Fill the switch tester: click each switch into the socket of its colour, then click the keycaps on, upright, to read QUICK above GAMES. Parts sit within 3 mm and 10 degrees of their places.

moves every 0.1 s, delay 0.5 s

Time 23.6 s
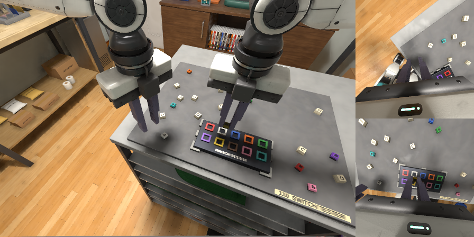C552 R530583310501600501593500464015e603510288 L482583312500600500574500568026e413496289 E500552

hold
hold
R500502501500500500493
R500504501500500500493
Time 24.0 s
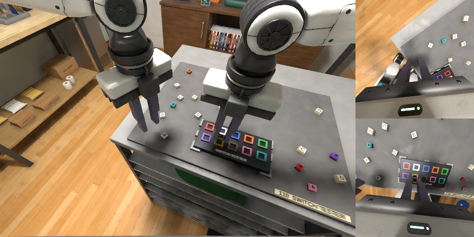C552 R528588305500600500593500463015e601510289 L482583312500600500574500568026e413496289 E500552

R500507501500500500493
R500509500
R500511500
R500512500
R500511500
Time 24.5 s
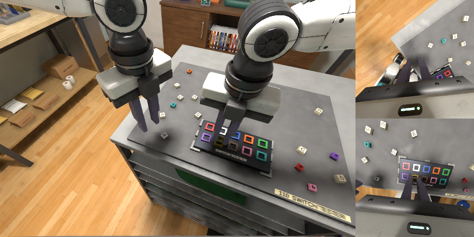C552 R528589305500600500593500463015e601512290 L482583312500600500574500568026e413496289 E500552

R500511500
R500506500
R500501500
R500498500
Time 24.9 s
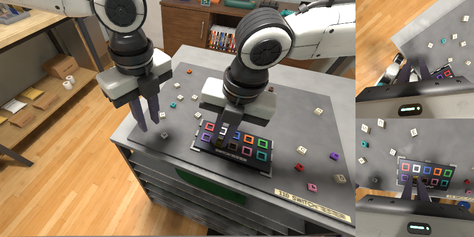C552 R528592305500600500593500463015e601513291 L482583312500600500574500568026e413496289 E500552

R500497500
hold
hold
hold
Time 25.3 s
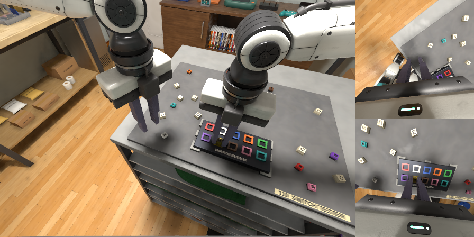C552 R528593305500600500593500463015e601514291 L482583312500600500574500568026e413496290 E500552

R500497500500500500511
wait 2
R500499500
R500499500
R500489500
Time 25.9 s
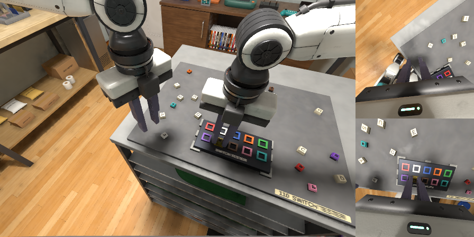C552 R528592305500600500593500463015e601513290 L482583312500600500574500568026e413496289 E500552

R501478501500499500500e501487495
R508479508500494500500
R517487517500487500500 L502502500
R527494527500480500500 L517511501
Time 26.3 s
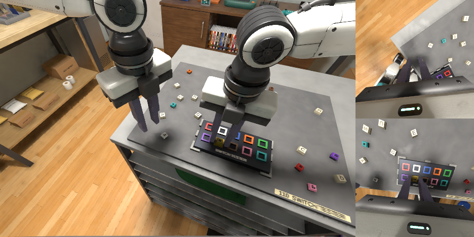C552 R528592305500600500593500463026e601513290 L482583312500600500574500568026e413496289 E500552

R535499534500475499500 L531519501
R539501538500472500500 L525520500
R539501539500471500500 L509515500e511503505
R539499539501470499500 L500508500
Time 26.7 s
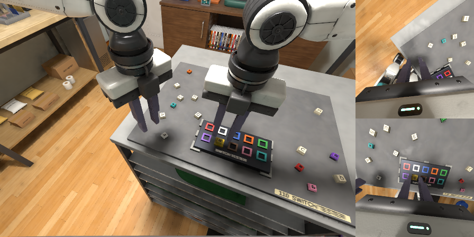C552 R529585306500600500594500466026e602510288 L482583312500600500574500568026e413496289 E500552

R539500539501470499500
R539500539501470499500
R539501539501470499500e498504503 L500500500
R539500540501470499500e495502505
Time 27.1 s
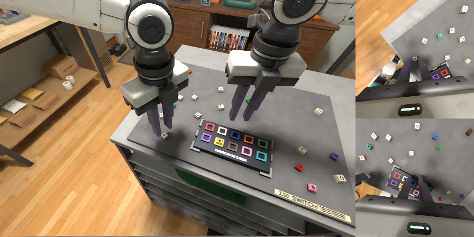C552 R543583320499600500600501501026e609514284 L490590312499600500574501568026e421498294 E500552

R538500539501471500500e492502508
R535503536501473500500
R531507532501476499500
R523512525501482499500
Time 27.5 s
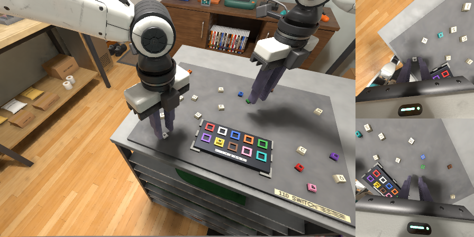C552 R560583337499600499590501544026e612518283 L491592312500600500574500568026e422499294 E500552

R514516516501488499500
R506516508
R501513503
R500508501
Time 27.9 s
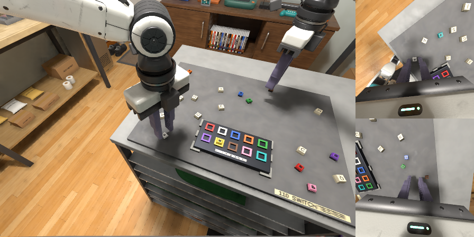C552 R577584353499600499564502577026e609520286 L491592312500600500574500568026e422499294 E500552

hold
hold
hold
R500505500
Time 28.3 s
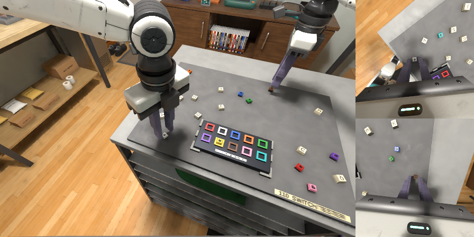C552 R584590361499600499548501588026e606524289 L491592312500600500574500568026e422499294 E500552

R501510500
R501511500
R500508500500499500491
R499504500
R500502500
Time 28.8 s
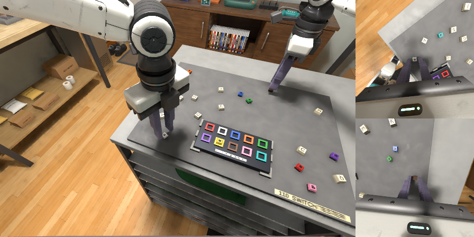C552 R584592361500600500548500588026e606524289 L491592312500600500574500568026e422499294 E500552

hold
R500500500500500500492
hold
R500495500
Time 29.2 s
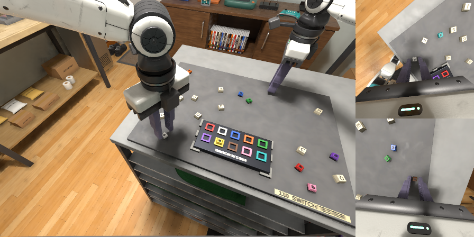C552 R584596361500600500547500588026e606526289 L491592312500600500574500568026e422499294 E500552

R500486500
R496478496
R489476487e507487492
R481479476500499500500e512486488
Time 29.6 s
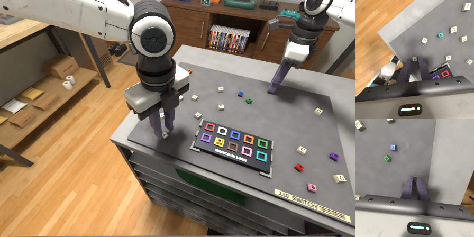C552 R584596361500600500547500588015e606527289 L491592312500600500574500568026e422499294 E500552

R474483467500498500500e515489485
R469489461499498500500e514493486
R466495458499498501500e511496489
R466499458499498501500e509499491
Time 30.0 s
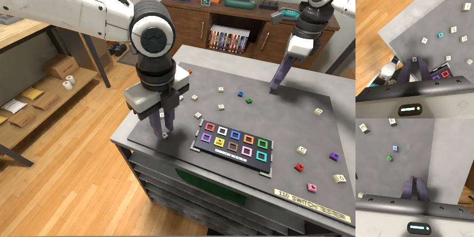C552 R583591360500600500547500588015e607524289 L491592312500600500574500568026e422499294 E500552

R466501458498498501500e505497494
R466501458498497501500
R465500458499497500500
R465500458499498500500
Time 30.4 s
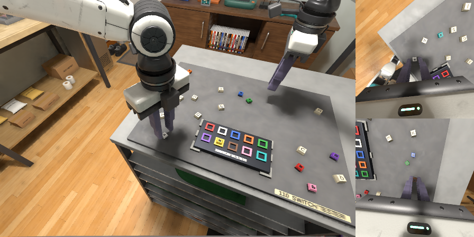C552 R573584347501600501545499589015e612519283 L491592312500600500574500568026e422499294 E500552

R465500458499498501500
R467500460499498501500
R470501463499498501500
R475502470499498501500e489493508
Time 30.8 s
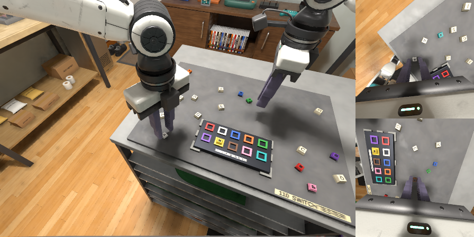C552 R556583327500600500541500591015e615518280 L491592312500600500574500568026e422499294 E500552

R483502480
R491507489
R496516495
R499516499
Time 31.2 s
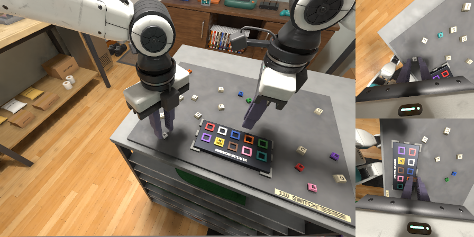C552 R542583309500600500539499592015e612516283 L491592312500600500574500568026e422499294 E500552

R500508500
hold
hold
hold
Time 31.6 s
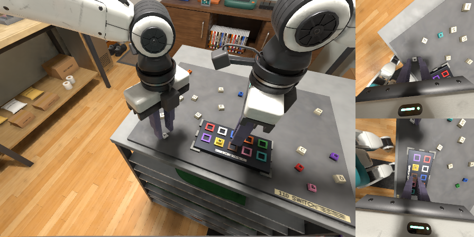C552 R536585302500600500538500593015e610515284 L491592312500600500574500568026e422499294 E500552

R500502501500499500490 L500504500
R501504502 L500507500
R501507501 L500508500
R500508500 L500507500500499500500
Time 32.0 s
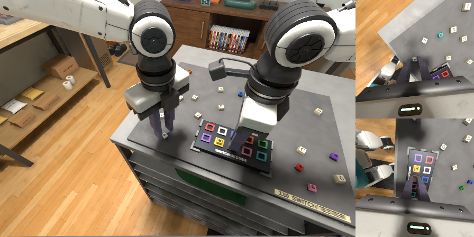C552 R536589301499600500538501593015e610517285 L491592312500600500574500568026e422499294 E500552

R499511500 L500506499
R500513500 L500504500
R500512500 L500503500
L500503501500500500490
R501506500
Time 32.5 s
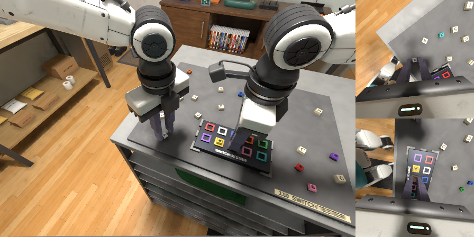C552 R536591302499600500537501593015e610518285 L491594312500600500574500568026e423500295 E500552

R501500500 L501501501500500500486
R501498500
R501497500
hold
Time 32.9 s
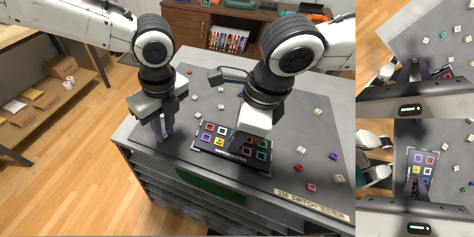C552 R536593302499600500537500593015e610519286 L491596312500600500573500568026e423501296 E500552

R500497500
R500497500
hold
hold
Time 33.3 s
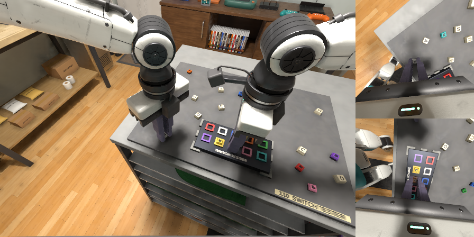C552 R536593301499600500537501593015e610519285 L491597312500600500573500568015e423501295 E500552

hold
R500497500501500499512
hold
R500498500500500500500
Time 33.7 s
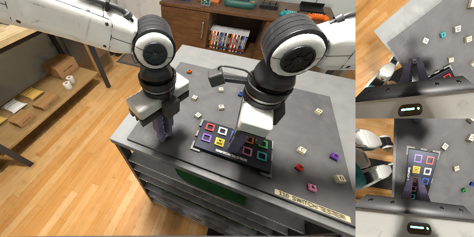C552 R536593301499600500537501593015e610519285 L491597312500600500573500568015e423501295 E500552

hold
R500497500
hold
R500494500
